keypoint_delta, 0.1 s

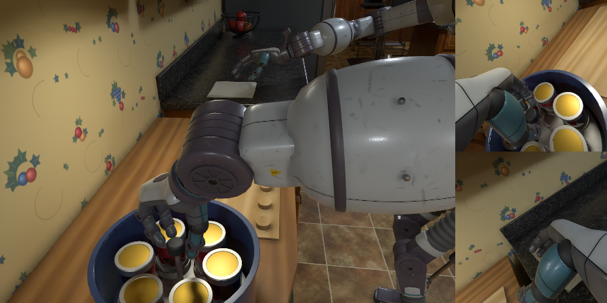R 52 389 1294, -68 54 -49, -59 -1 81, 78, tips 22 9 153, 30 107 154, 6 107 154. L -97 396 397, -1 100 0, 80 1 -59, 40, tips 21 -29 153, 34 -88 155, 9 -90 154. Base. Camera 551, -2 50 87, 100 4 0

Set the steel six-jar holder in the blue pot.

R501499500496500504502500496t500500500i500500500m500500500 L509455502516499488486499510t500511500i500490500m500492500 B500500500
